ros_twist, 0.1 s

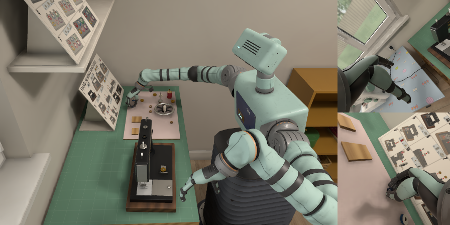R 549 -550 24, 0 0 -100, 97 26 0, 11, tips 13 28 104, 20 51 105, 6 51 105. L 414 362 343, 0 0 -100, -100 0 0, 81, tips 13 10 103, 18 -89 104, 3 -90 105. Base. Camera 604 809 966, -16 -79 -59, -98 18 3

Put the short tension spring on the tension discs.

right_twist: {linear: {x: 0.000, y: 0.000, z: 0.000}, angular: {x: 0.00, y: 0.00, z: 0.00}}
right_gripper: {position: 0.009}
right_thumb: {thumb_x: 0.001, thumb_y: 0.017, thumb_z: -0.006}
right_index: {index_x: 0.000, index_y: 0.000, index_z: 0.000}
right_middle: {middle_x: 0.000, middle_y: 0.000, middle_z: 0.000}
left_twist: {linear: {x: 0.000, y: 0.000, z: 0.000}, angular: {x: 0.00, y: 0.00, z: 0.00}}
left_gripper: {position: 0.081}
left_thumb: {thumb_x: 0.000, thumb_y: 0.000, thumb_z: 0.000}
left_index: {index_x: 0.000, index_y: 0.000, index_z: 0.000}
left_middle: {middle_x: 0.000, middle_y: 0.000, middle_z: 0.000}
cmd_vel: {linear: {x: 0.000, y: 0.000}, angular: {z: 0.00}}
